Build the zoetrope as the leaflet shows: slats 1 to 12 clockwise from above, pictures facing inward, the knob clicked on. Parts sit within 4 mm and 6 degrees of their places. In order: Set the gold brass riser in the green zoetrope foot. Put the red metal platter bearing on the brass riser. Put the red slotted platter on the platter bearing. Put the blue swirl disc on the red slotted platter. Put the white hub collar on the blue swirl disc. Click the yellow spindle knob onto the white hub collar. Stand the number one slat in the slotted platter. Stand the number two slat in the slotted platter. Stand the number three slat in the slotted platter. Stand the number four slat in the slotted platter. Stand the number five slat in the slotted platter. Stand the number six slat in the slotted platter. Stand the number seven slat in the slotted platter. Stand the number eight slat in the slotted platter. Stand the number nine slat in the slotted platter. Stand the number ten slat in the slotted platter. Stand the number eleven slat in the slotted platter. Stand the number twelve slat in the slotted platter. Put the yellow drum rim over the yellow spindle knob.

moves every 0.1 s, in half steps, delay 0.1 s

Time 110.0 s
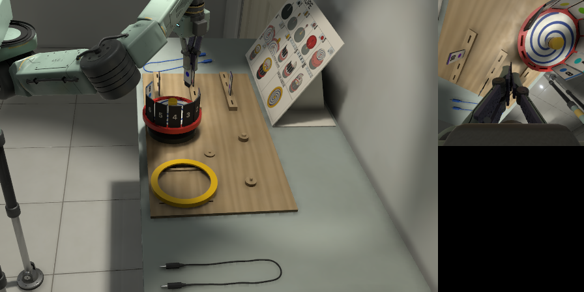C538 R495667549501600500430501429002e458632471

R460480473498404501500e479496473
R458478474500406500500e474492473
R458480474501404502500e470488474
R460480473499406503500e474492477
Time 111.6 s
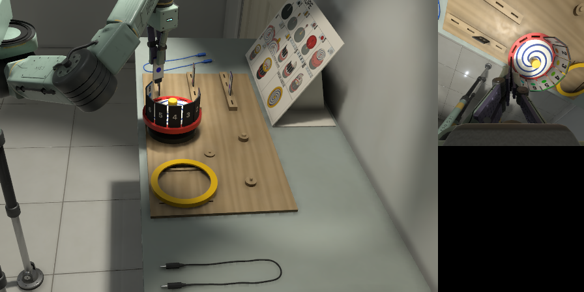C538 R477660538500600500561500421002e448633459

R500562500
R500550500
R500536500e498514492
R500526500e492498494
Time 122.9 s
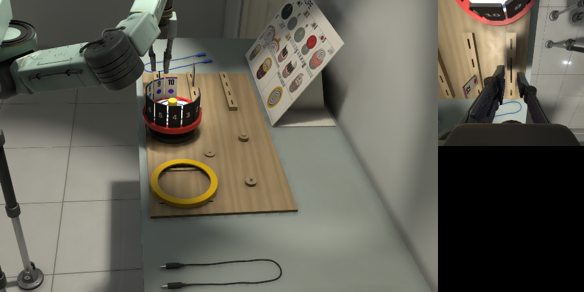C538 R476680564500600499401500487020e460630476

R500538500502498499483
R498522501
R500508500
hold
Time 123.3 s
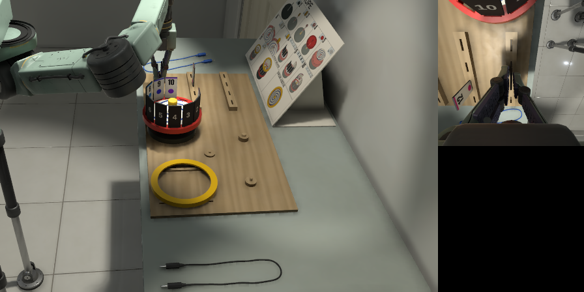C538 R476686564500600500401500486003e461632475

hold
hold
R500498500
R501478497
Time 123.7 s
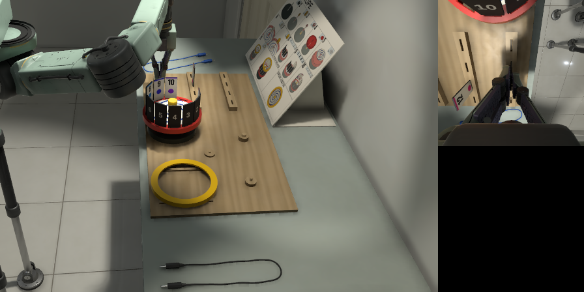C538 R476686564500600500401500486002e461632475

R503452495500496500500
R510424486500484500500
R520410477498468501500
R533408460498448501500
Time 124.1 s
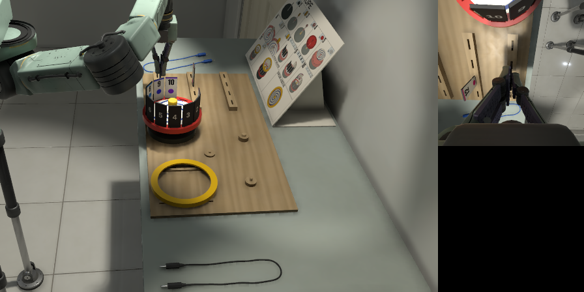C538 R477675562501600501402501479002e459629474

R541418446498432501500
R549428438498422501500e495510485
R549438438498420501500e487494485
R546448441498422501500e478482484
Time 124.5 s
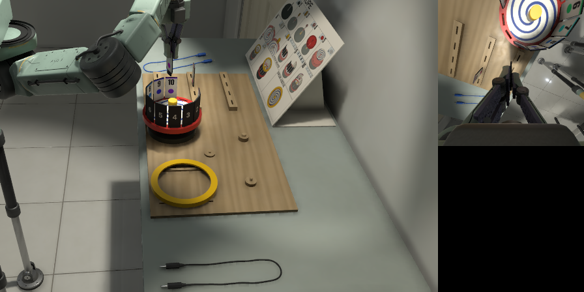C538 R486658551500600500424500435002e457630471

R539464447497432499500e480484485
R531488460499450498500e489498487
R521510474500468500500e489500487
R511528488500484500500e485494486
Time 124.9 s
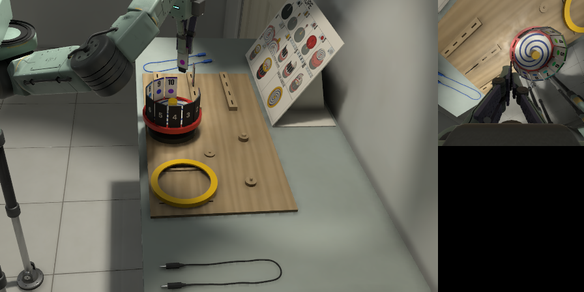C538 R493652542500600500456500410002e454628469

R503534495e487498487
R498524501
R500510500
hold
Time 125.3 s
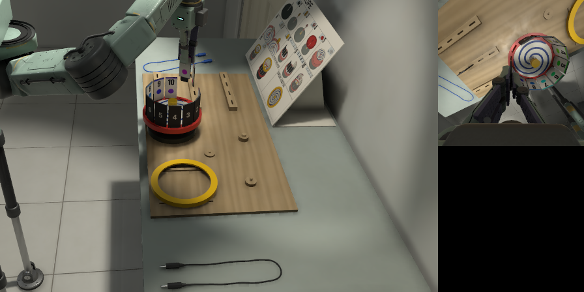C538 R494658540500600500462500407002e452628466

R500500500
R500504500
R498522501
R498542501
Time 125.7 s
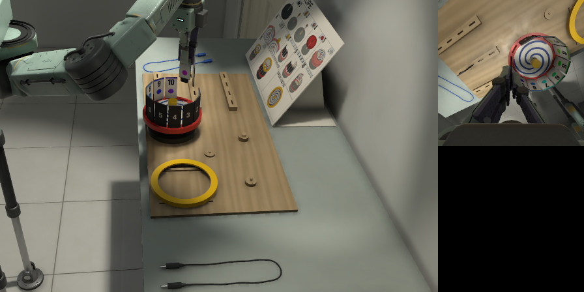C538 R494659540500600500462500408002e452629466

R500556500
R500558500
R500548500
R500534500
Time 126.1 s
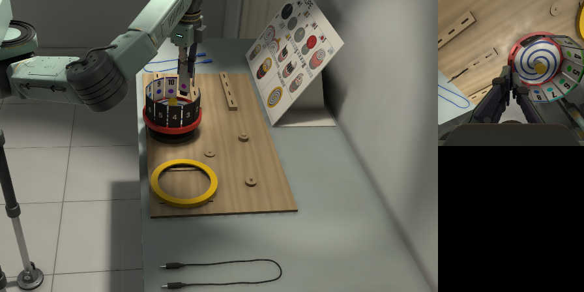C538 R494671540500600500462500408002e453635463

R500524500
R500520500
R500514500
hold
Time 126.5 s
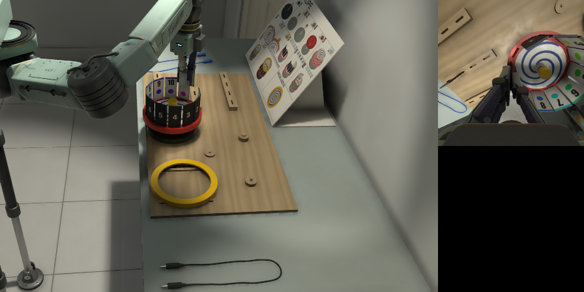C538 R494675540500600500462500408002e453637463

hold
hold
hold
hold
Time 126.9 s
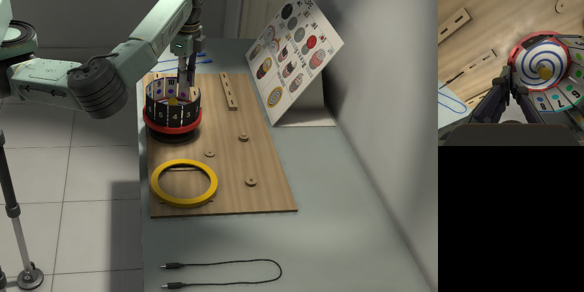C538 R494675540500600500462500408002e453637463

R500500500500500500510
R500500500500500500507
hold
hold
